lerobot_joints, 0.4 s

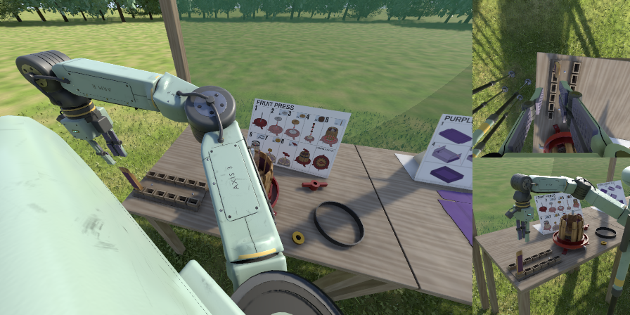R joints -49 114 -90 70 -66 99 1, 263 590 1004, 0 -1 -100, 87 50 -1, 28. Torso joints 618. Base. Camera 220 51 1351, 56 45 -69, 62 -78 0
{"j1.pos": -48.9, "j2.pos": 114.4, "j3.pos": -90.0, "j4.pos": 69.8, "j5.pos": -66.4, "j6.pos": 98.6, "j7.pos": 0.6, "grip.pos": 23, "t1.pos": 617.8, "forward.pos": 0.0, "left.pos": 0.0, "turn_left.pos": 0.0}

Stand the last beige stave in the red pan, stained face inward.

{"j1.pos": -51.3, "j2.pos": 108.8, "j3.pos": -94.8, "j4.pos": 68.2, "j5.pos": -70.7, "j6.pos": 92.5, "j7.pos": 5.1, "grip.pos": 23, "t1.pos": 617.8, "forward.pos": 0.0, "left.pos": 0.0, "turn_left.pos": 0.0}
